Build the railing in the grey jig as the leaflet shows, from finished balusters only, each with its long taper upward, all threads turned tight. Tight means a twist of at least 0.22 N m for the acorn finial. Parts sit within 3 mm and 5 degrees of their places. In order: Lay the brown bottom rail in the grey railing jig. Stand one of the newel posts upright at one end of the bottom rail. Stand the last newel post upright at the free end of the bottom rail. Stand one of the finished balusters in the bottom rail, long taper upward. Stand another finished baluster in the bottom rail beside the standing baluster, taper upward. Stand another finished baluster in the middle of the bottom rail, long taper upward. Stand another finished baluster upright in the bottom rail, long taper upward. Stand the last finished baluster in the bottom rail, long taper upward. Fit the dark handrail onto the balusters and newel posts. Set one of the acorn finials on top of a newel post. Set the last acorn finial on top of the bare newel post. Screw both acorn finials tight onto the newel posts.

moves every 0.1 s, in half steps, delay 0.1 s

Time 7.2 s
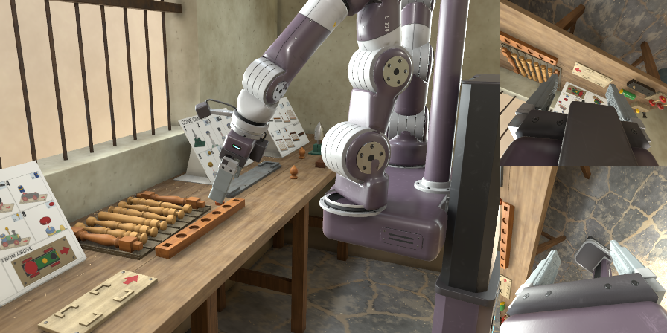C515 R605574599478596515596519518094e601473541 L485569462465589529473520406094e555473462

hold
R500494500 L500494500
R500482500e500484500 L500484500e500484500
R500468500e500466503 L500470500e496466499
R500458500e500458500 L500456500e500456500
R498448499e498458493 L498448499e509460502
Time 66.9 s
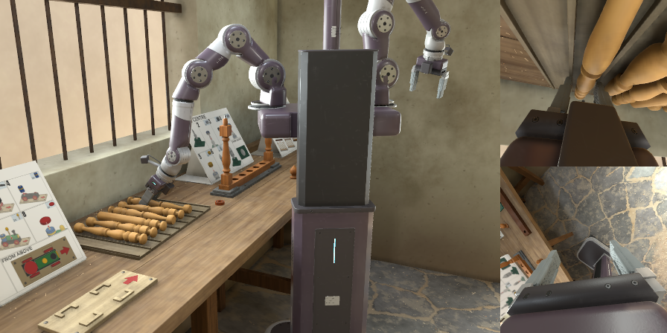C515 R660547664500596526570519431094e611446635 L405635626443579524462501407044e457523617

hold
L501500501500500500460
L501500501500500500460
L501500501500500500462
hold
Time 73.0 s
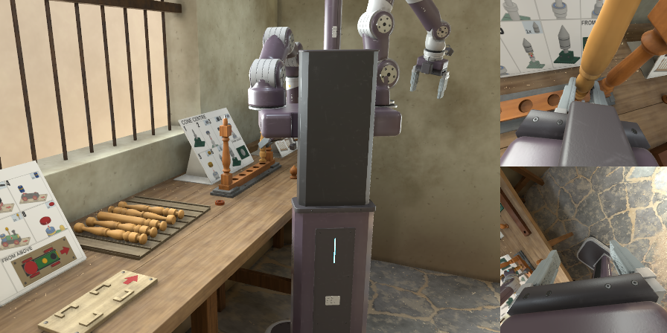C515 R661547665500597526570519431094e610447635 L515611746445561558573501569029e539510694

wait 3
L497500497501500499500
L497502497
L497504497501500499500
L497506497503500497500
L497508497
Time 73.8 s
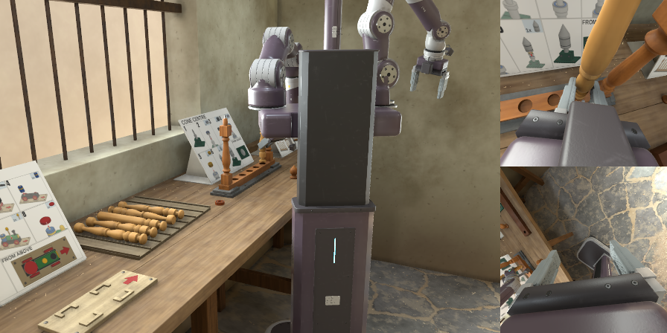C515 R661547665500597526570519431094e610447635 L514612746445561558573499569029e539511694

L499508499
L500510497
L500512497
L499512499
L499510499
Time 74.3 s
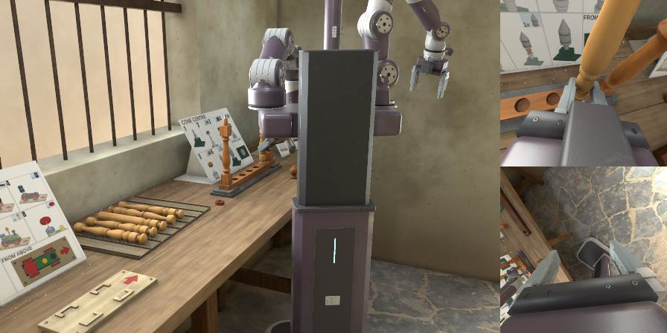C515 R661547665500596526570519431094e610447635 L514615746446560559572498569029e539514694

hold
hold
hold
L499502499500500500518
hold
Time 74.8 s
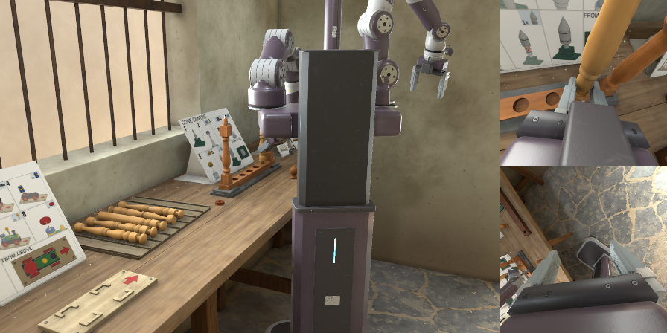C515 R661547665500596526570519431094e610447635 L514616746446560559573498569029e539515695

hold
hold
L500498497
L504496493
L510494484
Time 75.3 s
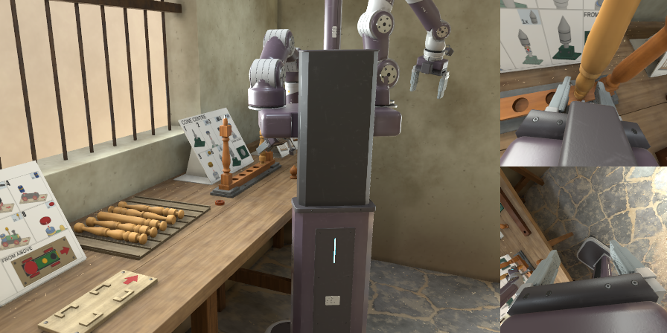C515 R661547665500597526570519431094e610447635 L514616745446560559573498569047e539515695

L515492473500502497500
L518492462499502496500
L510498445496502490500
L493504434491504480500
L464510428486504472500e446462480
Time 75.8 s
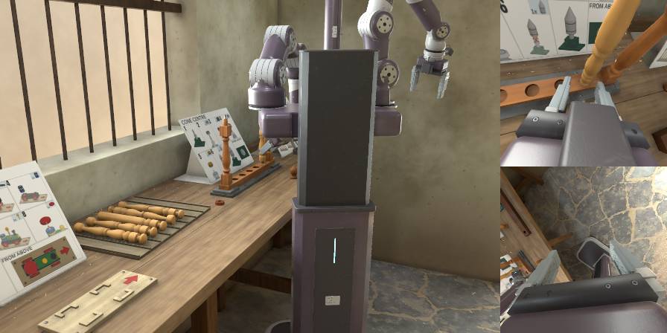C515 R661547665500597526570519431094e610447635 L518615735451565558574495567047e542511691

L442512425480498466500e415460478
Re501500501 L425512428477490460500e392456483
L415508432474484458500
L408506437472478460500
L404506444470474465500
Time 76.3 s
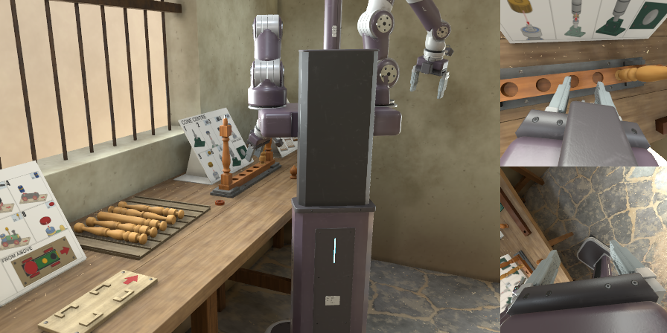C515 R661547665499596526570519431094e611446635 L499618716475588540565485575047e517500686

L404508447469472466500
L405508445467472468500
L418506449470478476500
Re500502500 L435504455473482485500e410490540
Re499502499 L442504456476484487500e405490555
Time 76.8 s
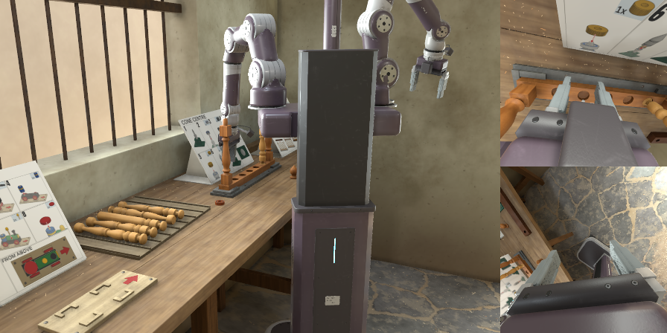C515 R661547665500596526570519431094e611446635 L475620702496599510542493590047e489496678

L436506445473484485500e412506514
L426502427469482477500e414518476
L422494414469482472500e415522455
L428488405474488472500e421524446
L436486400483492475500e428520437
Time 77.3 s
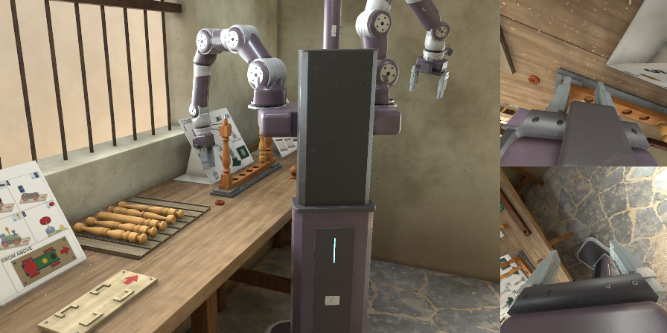C515 R660547665500596526570519431094e611446635 L456620683518597484528511595047e465497678

L445488400493498479500e439512428
L453492397501504484500e449508421
L462496394507508490500e459504417
L469498395510510496500e472496418
L476500402511512500500e479494422
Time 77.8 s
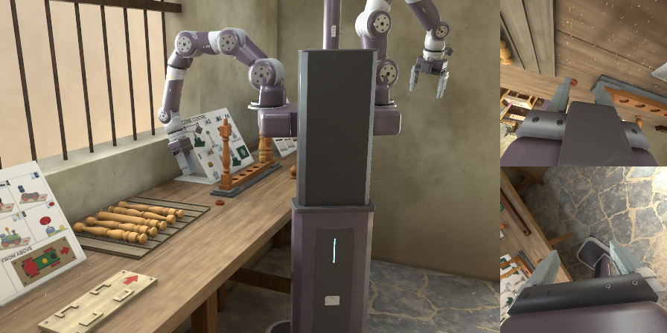C515 R660547665500596526570519431094e610447635 L442617653534593483531506595047e448500657

L484502422510510501500e487494436
L491502449506508503500e494496458
L496500473503506503500e499498479
Le500498494
hold
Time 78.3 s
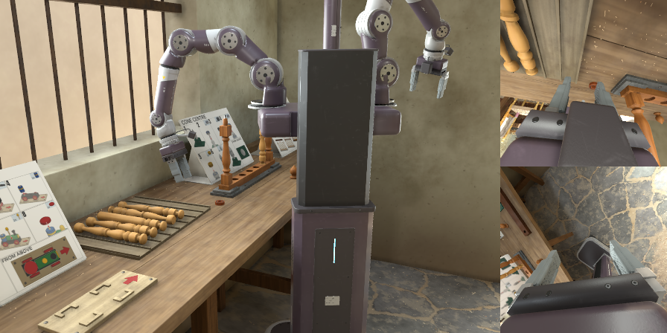C515 R660547664500596526570519431094e611446635 L439617637532594487537500593047e445499641

L500500503
hold
hold
hold
L503498503
hold
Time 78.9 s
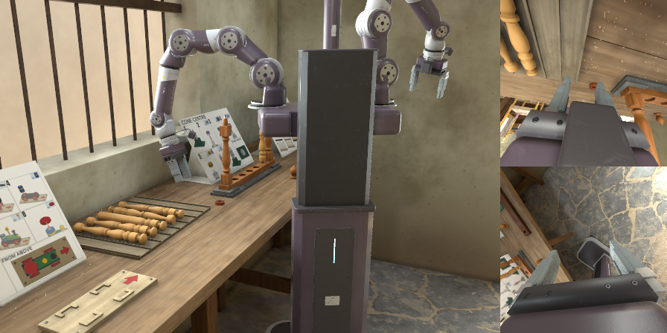C515 R660547665500596526570519431094e611446635 L439618638532594487538500593047e445499641

hold
hold
B496502500
B486507500
L501500499 B473514499
B462520499
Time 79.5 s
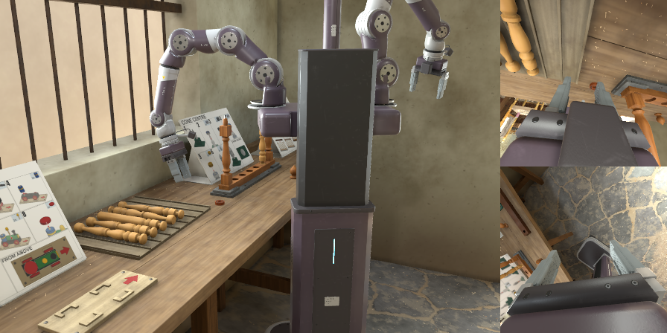C515 R660548663500597526570519431094e609446632 L438617636531594486538501593047e444499639

B454524499
B452524499
B456523499
B463519499
B475513499
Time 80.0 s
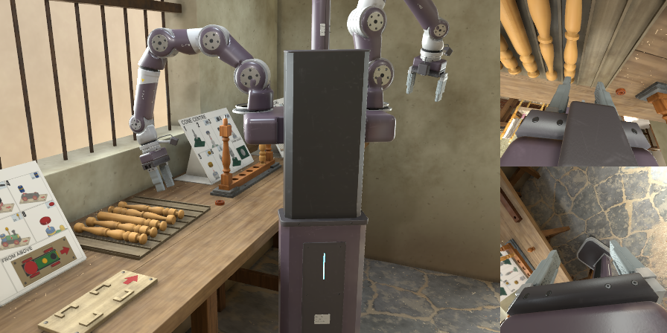C515 R647547636500596527570519431094e598446608 L426618611532594487538500593047e432499615

L506496508 B489505500
hold
hold
hold
hold
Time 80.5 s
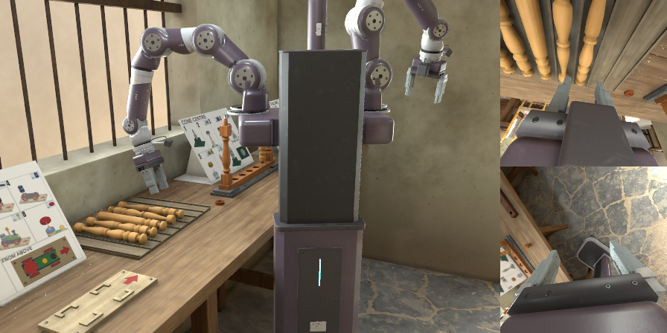C515 R645547631500597526570519431094e595446601 L424617606531594486538501592047e429498609

hold
hold
hold
hold
L503504503
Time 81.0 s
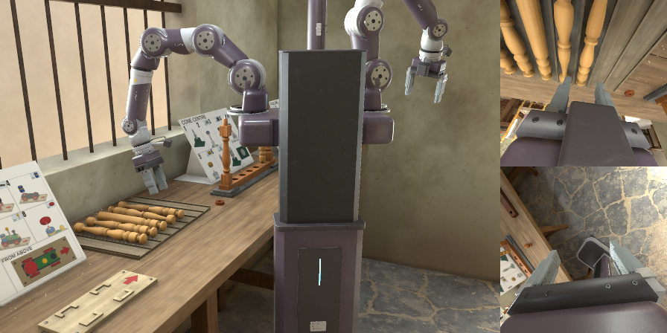C515 R644547630500596526570519431094e594446601 L423618605532594487538500592047e429499609

L500512500500500500497
L499520499
L499524499
L499520499
L500514500
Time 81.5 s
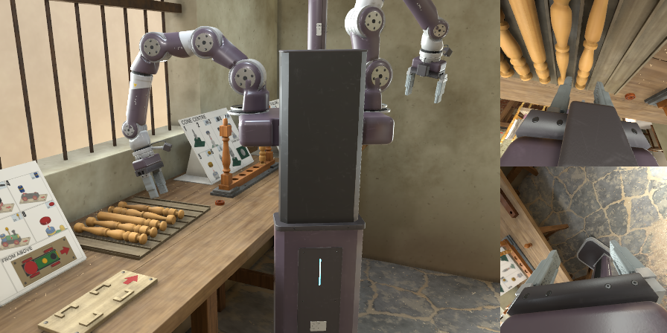C515 R644547631500596526570519431094e595446601 L423622605532594487538500592044e428503609

L501506501
hold
hold
hold
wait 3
L503506500
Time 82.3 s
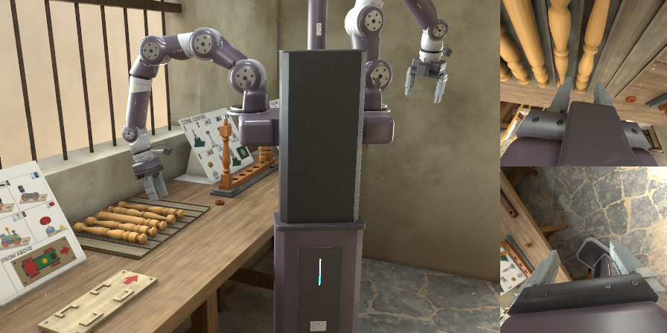C515 R644547631500596526570519431094e595446601 L423624605532594487538500592044e427505609

L506514500
L506526500
L504536501
L504542501
L503540500
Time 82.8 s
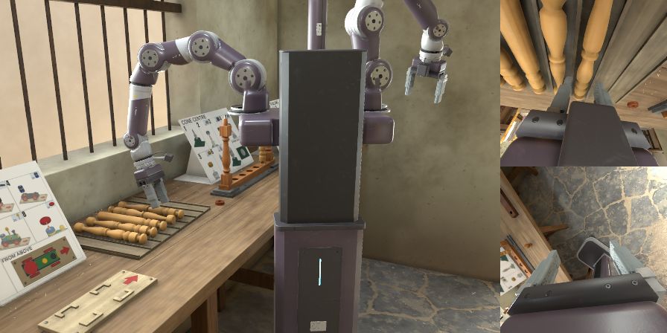C515 R645547631500596526570519431094e595446601 L423631605532594487538500593044e426510609

L503528500
L501516501
hold
hold
hold
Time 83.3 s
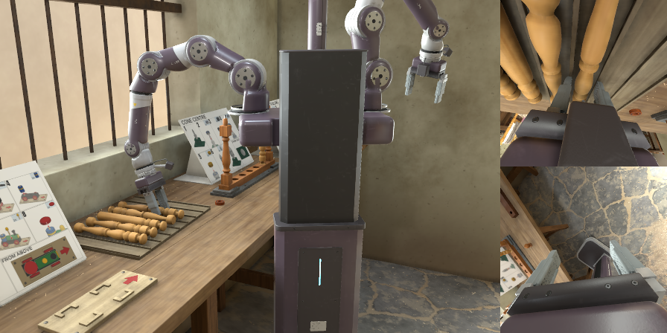C515 R645547631500596526570519431094e595446601 L424637605532594487538500592044e425516609

L500500500500500500460
L500500500500500500460
L500500500500500500460
L503500500500500500490
L503500500500500500490
L503500500500500500490
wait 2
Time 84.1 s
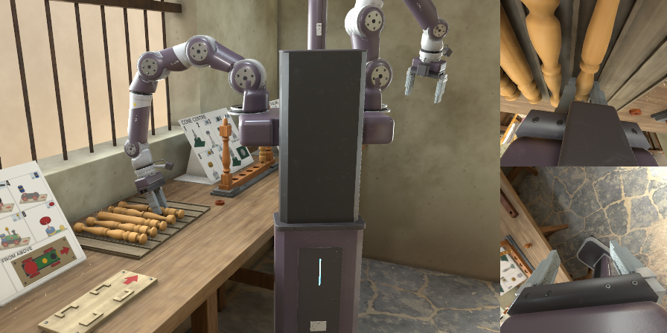C515 R645547631500596526570519431094e595446601 L423637605532594487538500592029e425516609

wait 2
L503492500
L501482501
L500468511500502503500
L502454524503504506500
L503446548506508508500
L502442572510512513500
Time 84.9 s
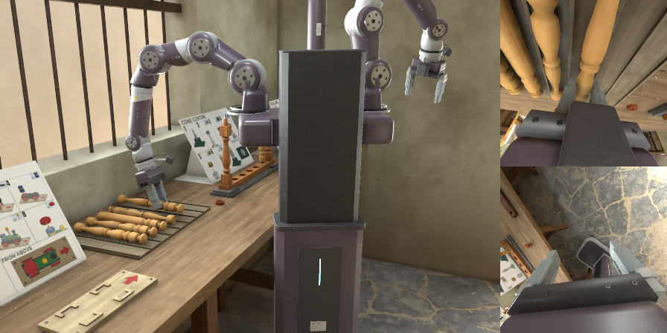C515 R644547631500596526570519431094e595446601 L423630608529595487540500592029e427510611

L504442593513518518500
L505440606513520521500
L511440609514520523500
L511440606517522525500
L508438606519522527500
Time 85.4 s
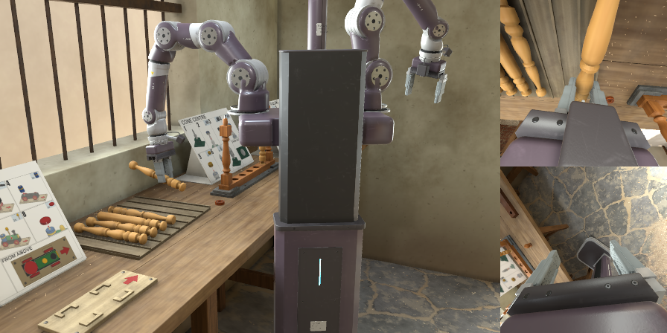C515 R644547631500596526570519431094e594446601 L425615633510599494554500584029e439492626

L508436609520520528500
L508434612523518528500
L509434616527518527500
L511436617528518525500
Re500502500 L515438619530516524500e547470524
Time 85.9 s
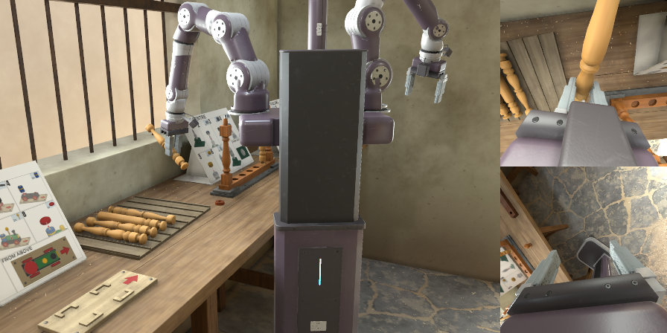C515 R645547631500596526570519431094e594446601 L427597663484598514569501572029e456478636

L521440621533512521500e544478527
L526444621534512520500e544488524
L538448621535510515500e541494524
L549454621538510510500e538502529
L567466617538510504500
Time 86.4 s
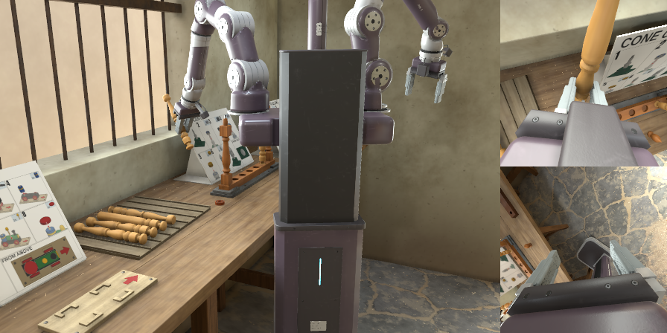C515 R645547631500596526570519431094e594447601 L433582695469584544577495563029e469472642

L583478615537510503500
L573492597533500510500
L559504577526488517500
L566520559520486520500
L582534547517488520500
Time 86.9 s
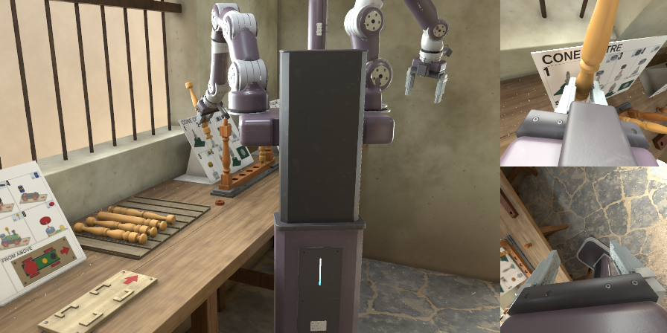C515 R645547631500596526570519431094e594446601 L451578723463565567579484559029e481479654

L594544536514488520500
L598550523510490521500
L602552513507492521500
L602552508506492520500
L603550503506494520500
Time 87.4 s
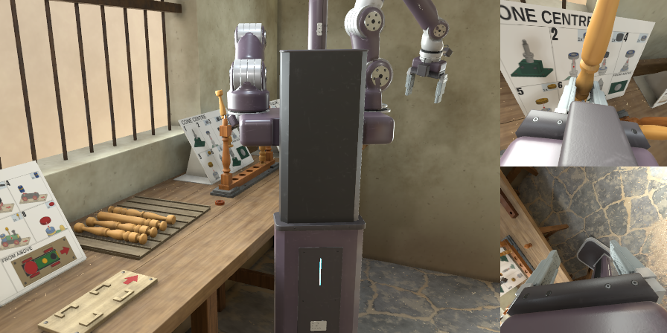C515 R645547631500597526570519431094e594446601 L477591732445548568574491566029e506499667

L603548498507498518500
L592544495506500514500
L573542494504500510500
L548536494503500506500
L525528497503502503500
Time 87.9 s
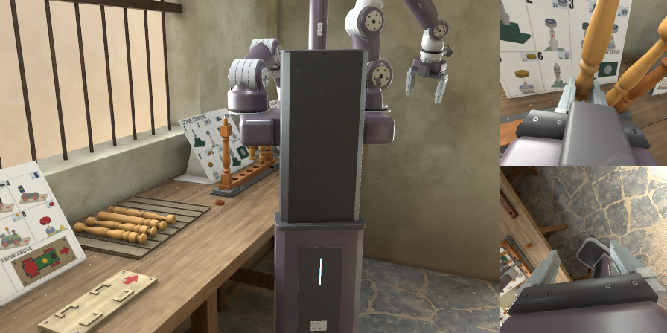C515 R645547631500597526569519431094e594446601 L503604732436535568573500569029e529521667

L510520499
L501510499
L497502497
hold
hold
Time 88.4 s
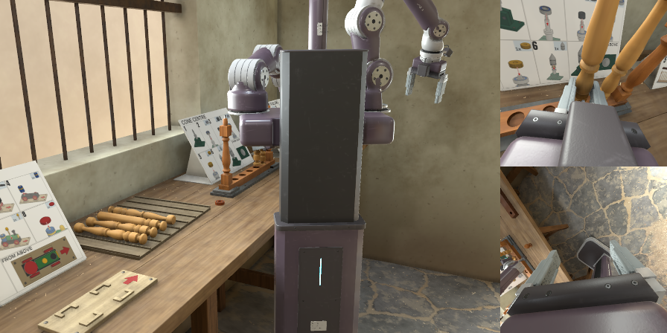C515 R645547631500597526569519431094e594446601 L507609732436534569573500568029e531527666

hold
hold
hold
L496498496
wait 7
L497500497
L496504496
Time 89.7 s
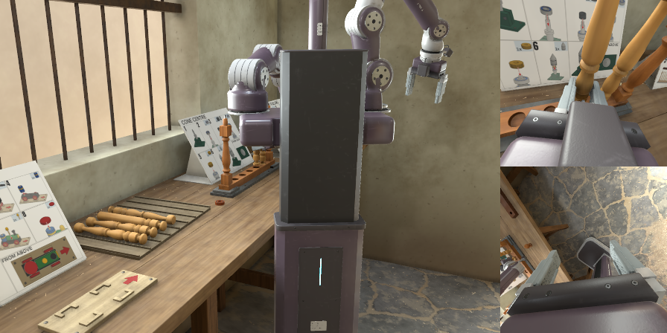C515 R645547631500597526569519431094e594446601 L507609732436534569573500568029e531527666

L497506494
L499506496
L497508497
L497512497
L499514499501500499500
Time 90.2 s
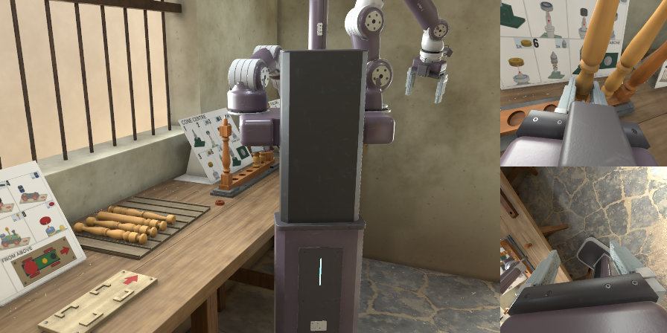C515 R645547631500597526569519431094e594446601 L506612731436534569573500568029e531529666

L499510499
L500508497
hold
hold
hold
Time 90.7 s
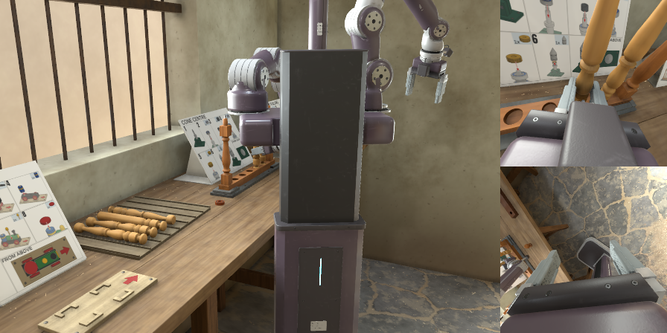C515 R645547631500596526570519431094e594446601 L506614731436533569573499568029e531532666

L497500497500500500517
hold
L499500499
hold
L501498496
L506494489
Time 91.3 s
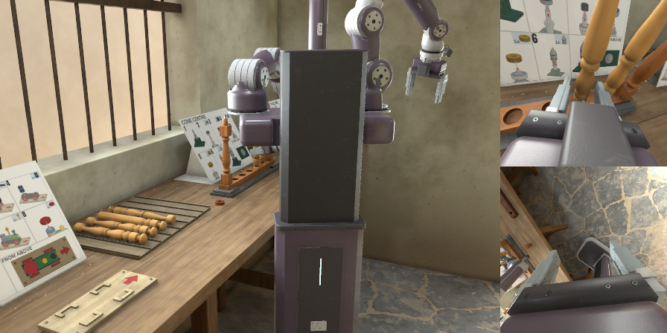C515 R645547631500597526569519431094e594446601 L506615731436533569573499568046e531532666

L513492479499498499500
L520488466
L518490448499492496500
L506496425494482492500
L489502405491470486500
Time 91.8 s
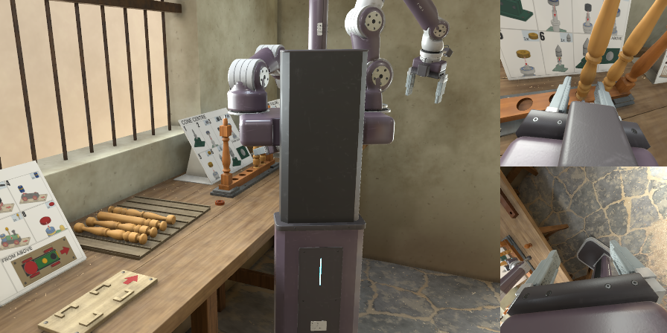C515 R645547631500597526569519431094e594446601 L510613723434535567571499570046e536528663

L474508387490460482500
L464510377489456480500
L458512372489452480500
L454512370490450482500
L451510373491450483500
